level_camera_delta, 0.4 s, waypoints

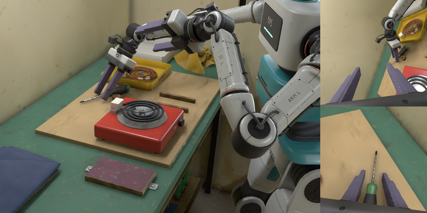R -188 680 1389, -47 82 -32, -57 -1 82, 45. L -17 393 1181, -68 38 63, 65 71 27, 71. Base. Camera 714, 2 46 89, 100 -4 0

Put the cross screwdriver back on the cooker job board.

R501494501500500500505 L500500500 B500500500
